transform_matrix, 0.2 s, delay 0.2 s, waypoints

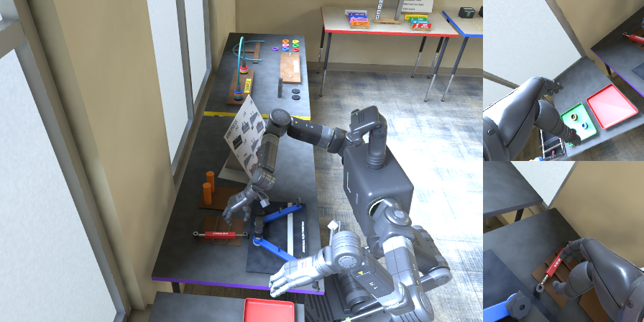R 566 -12 133, 0 0 -100, 100 10 0, 48, tips 14 15 124, 24 78 125, 6 78 125, -10 40 66, -21 39 60. L 451 460 371, 0 0 -100, -98 21 0, 96, tips 15 12 123, 21 -106 124, 4 -106 125, -13 -107 122, -28 -104 102. Base. Camera 664 1043 1313, -8 -77 -63, -99 10 0
right matrix: -0.096 0.995 -0.001 0.566 0.995 0.096 -0.004 -0.012 -0.004 -0.001 -1.000 0.133; gripper: 0.048; thumb: 0.014 0.015 0.124; index: 0.024 0.078 0.125; middle: 0.006 0.078 0.125; ring: -0.010 0.040 0.066; little: -0.021 0.039 0.060
left matrix: -0.207 -0.978 0.004 0.451 -0.978 0.207 -0.001 0.460 0.000 -0.004 -1.000 0.371; gripper: 0.096; thumb: 0.015 0.012 0.123; index: 0.021 -0.106 0.124; middle: 0.004 -0.106 0.125; ring: -0.013 -0.107 0.122; little: -0.028 -0.104 0.102
base: 0.000 0.000 0.000

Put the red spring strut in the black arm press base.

right matrix: -0.416 0.909 0.000 0.585 0.909 0.416 -0.003 -0.016 -0.003 -0.002 -1.000 0.130; gripper: 0.049; index: 0.024 0.080 0.125; middle: 0.006 0.079 0.125; ring: -0.010 0.041 0.065; little: -0.021 0.039 0.059
left matrix: -0.203 -0.979 0.003 0.451 -0.979 0.203 0.003 0.460 -0.003 -0.002 -1.000 0.372
